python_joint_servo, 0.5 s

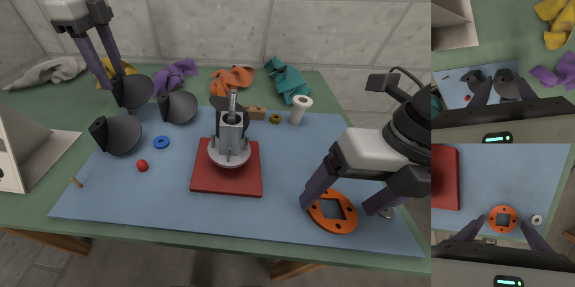R joints 138 60 -119 140 -65 83 -102, 282 -223 43, 0 0 -100, -10 -99 0, 104. L joints 123 25 -124 54 -55 94 105, 581 265 131, 0 0 -100, 99 -10 0, 61. Torso joints 268. Base. Head 0 48. Camera 149 0 355, 67 0 -74, 0 -100 0
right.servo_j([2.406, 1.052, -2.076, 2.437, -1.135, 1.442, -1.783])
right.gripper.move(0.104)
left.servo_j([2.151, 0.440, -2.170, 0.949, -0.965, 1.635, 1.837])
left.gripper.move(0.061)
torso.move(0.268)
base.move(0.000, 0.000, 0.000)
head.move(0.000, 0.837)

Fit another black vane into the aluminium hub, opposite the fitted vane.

left.servo_j([2.292, 0.478, -2.077, 1.190, -0.936, 1.695, 1.765])
left.gripper.move(0.051)
head.move(-0.001, 0.836)
